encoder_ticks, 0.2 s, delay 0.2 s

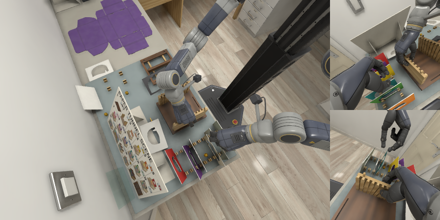R joints -3 42 -33 67 59 -86 -43, 452 82 129, -24 4 -97, 10 100 2, 10, tips 14 34 124, 23 59 125, 6 60 125, -10 43 56, -22 42 51. L joints 83 77 -104 124 56 -49 49, 409 202 203, -3 -26 -97, -99 12 0, 12, tips 15 -33 124, 23 -60 125, 6 -60 126, -10 -40 66, -21 -39 60. Torso joints 655. Base. Camera 640 211 813, -14 -30 -94, -89 46 -1
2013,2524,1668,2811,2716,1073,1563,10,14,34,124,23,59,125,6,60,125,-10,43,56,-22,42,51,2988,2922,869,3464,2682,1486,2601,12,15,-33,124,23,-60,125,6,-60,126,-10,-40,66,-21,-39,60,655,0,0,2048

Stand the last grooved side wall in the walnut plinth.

2012,2524,1669,2809,2715,1075,1562,12,15,32,124,23,60,125,10,61,126,-10,43,56,-21,42,51,2987,2922,869,3464,2682,1486,2601,12,15,-33,124,23,-61,126,6,-60,126,-10,-40,66,-21,-39,59,655,0,0,2048
